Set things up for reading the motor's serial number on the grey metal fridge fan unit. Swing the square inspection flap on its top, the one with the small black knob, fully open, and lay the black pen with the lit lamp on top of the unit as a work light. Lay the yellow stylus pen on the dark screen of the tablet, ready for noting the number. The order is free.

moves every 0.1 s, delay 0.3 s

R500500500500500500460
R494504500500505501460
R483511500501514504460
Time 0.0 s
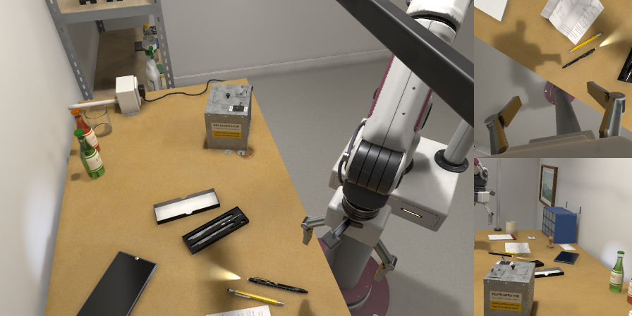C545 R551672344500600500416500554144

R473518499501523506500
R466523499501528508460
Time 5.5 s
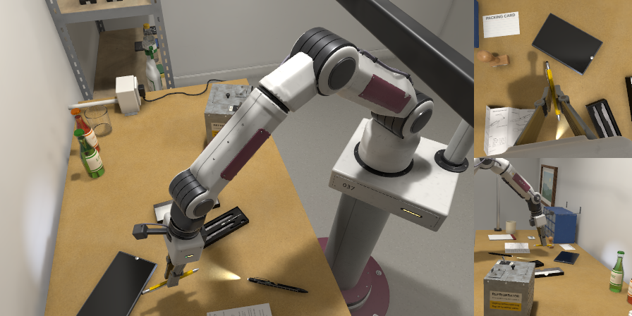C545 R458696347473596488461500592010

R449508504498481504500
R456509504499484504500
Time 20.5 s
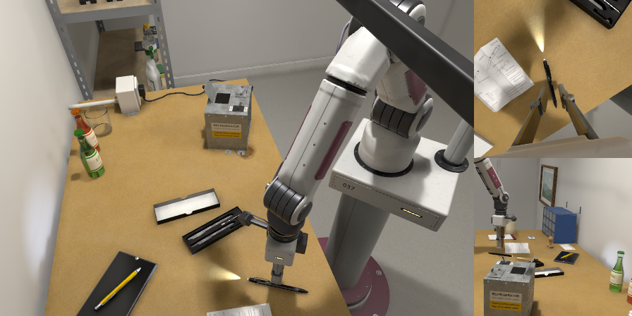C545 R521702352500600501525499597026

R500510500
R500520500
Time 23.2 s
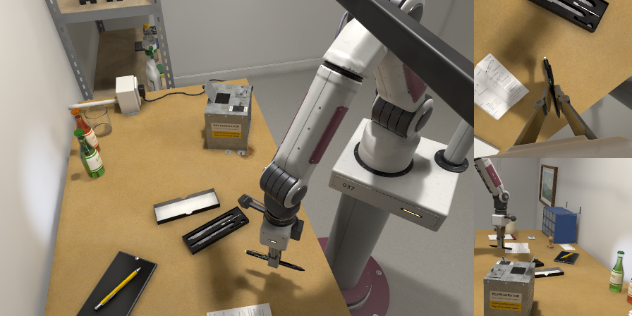C545 R518697362499600500538501593011

R488468560501518501500
R488470562501518500500
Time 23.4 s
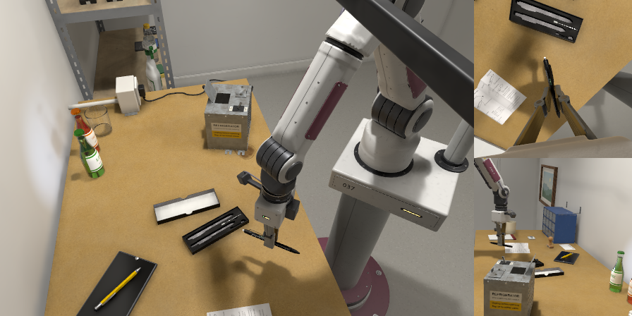C545 R516691372499600500547501588011

R488471562501518501500
R488472563501518501500
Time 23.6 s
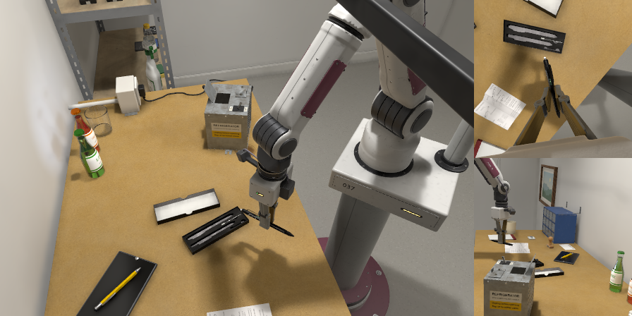C545 R515686379498600499554501584011

R488472563502518501500
R487473563502517501500
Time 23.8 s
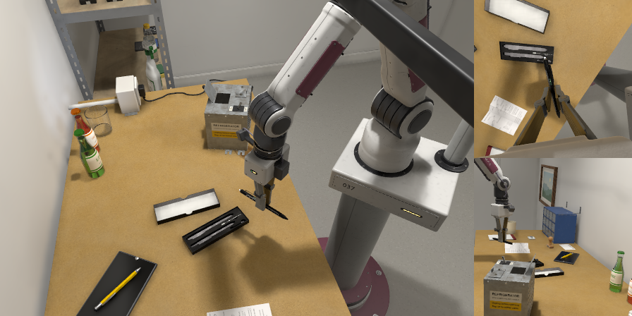C545 R512680392498600500565502576011

R486475564501517501500
R486476564501518501500
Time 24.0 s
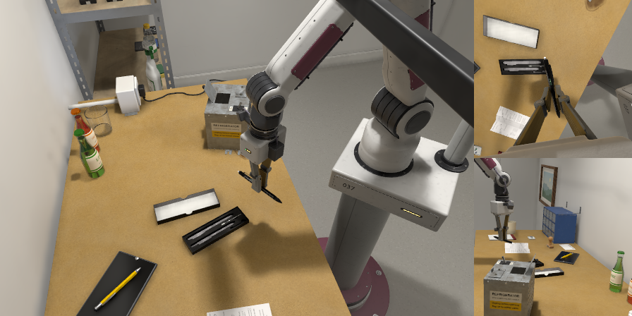C545 R510675403497600500573502569011

R486478565501518501500
R486479565501518501500
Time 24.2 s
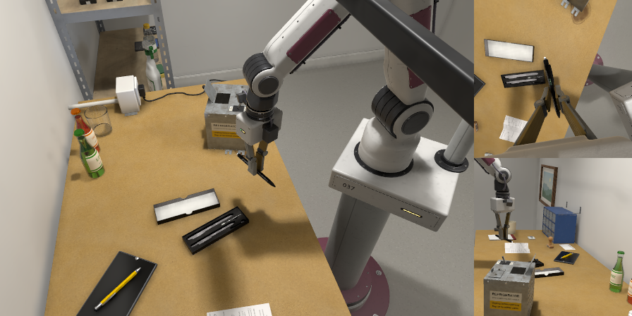C545 R508671411497600500578502563011

R486481566501518501500
R486482567501518501500
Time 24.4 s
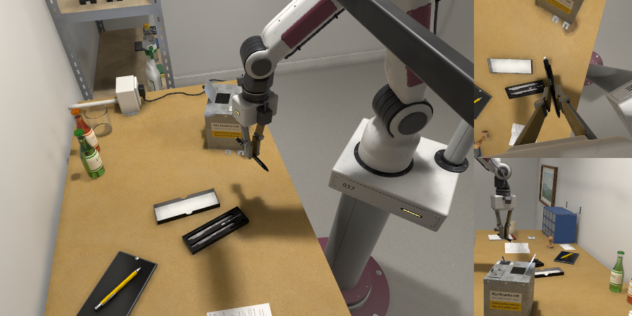C545 R506666425496600500585503552011

R486485568501518502500
R486488568501518503500
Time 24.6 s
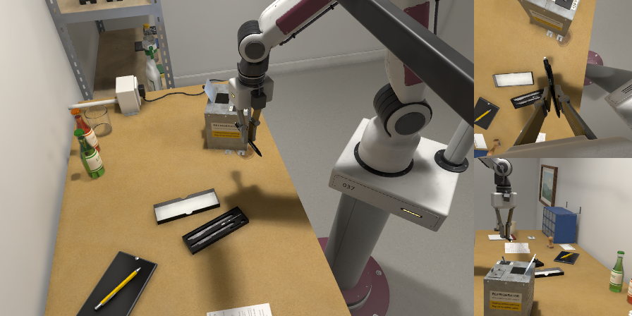C545 R503663436496600501590504543011

R486491568501518504500
R485494568502518504500
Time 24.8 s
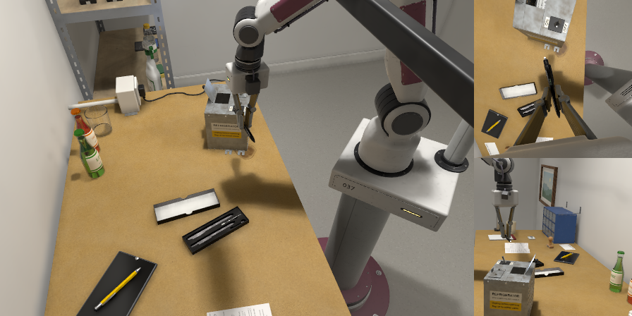C545 R501660444495600501594504535011

R485499569501518503500
R486507567501517502500
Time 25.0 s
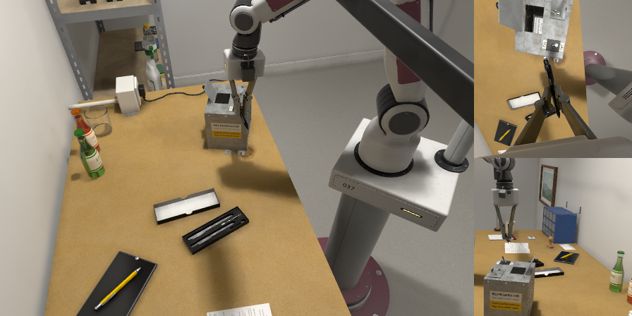C545 R499658456494600501597505525011

R487515564500517500500
R489521552500515499500
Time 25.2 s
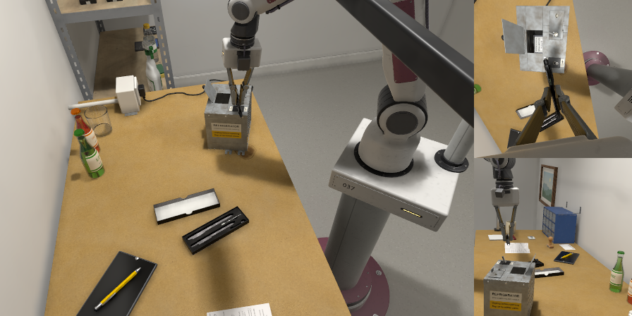C545 R496656470492600502599508512011

R491523540499512498500
R495517523500507499500
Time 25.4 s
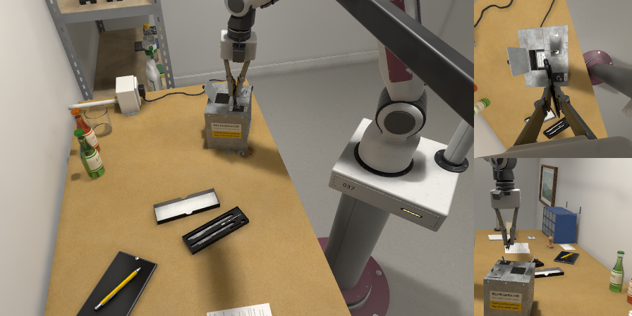C545 R494658481491600503600509502011

R497510511
hold
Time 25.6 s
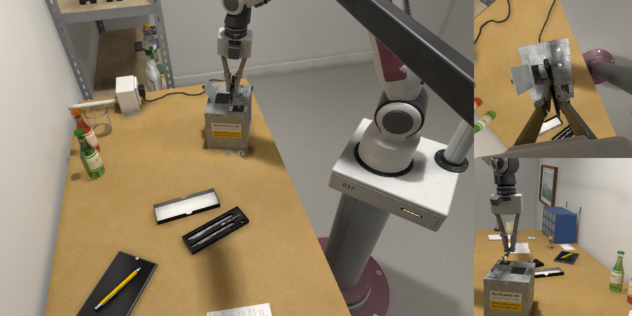C545 R492660489492600503600508494011

hold
R500500500
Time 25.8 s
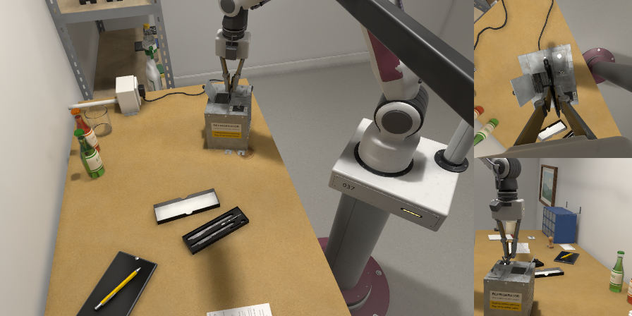C545 R491664494493600503599507489011

hold
R500504500499500499500
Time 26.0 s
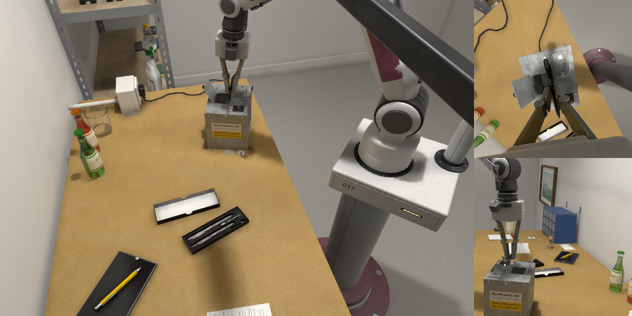C545 R491665495493600503599507488011

R501512500498500498500
R501519500498500497500
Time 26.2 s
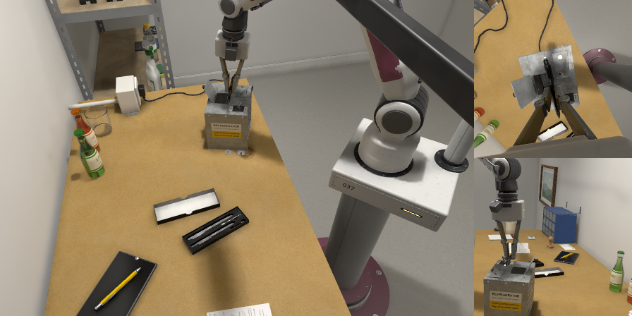C545 R491665495493600503599507488011

R501520500498500496500
R501517500
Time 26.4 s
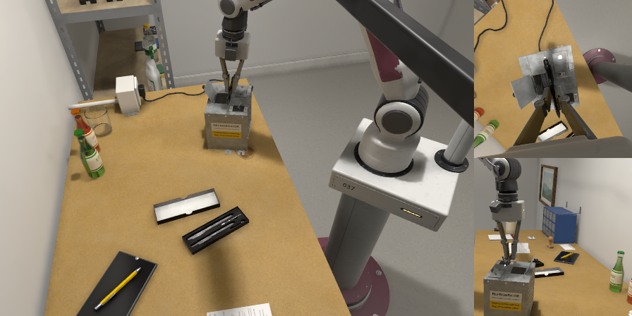C545 R491665495494600503599507488011

R501513500499500497500
R500508500
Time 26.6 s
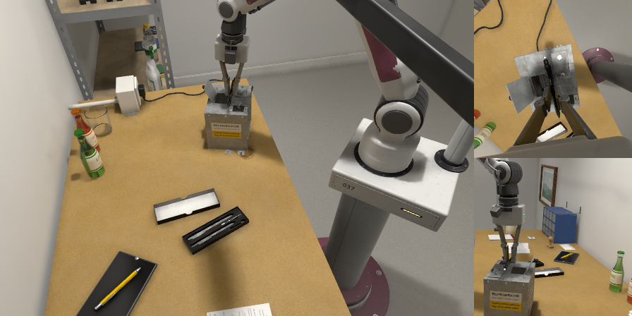C545 R491668495495600502599505488011

R500505500
hold
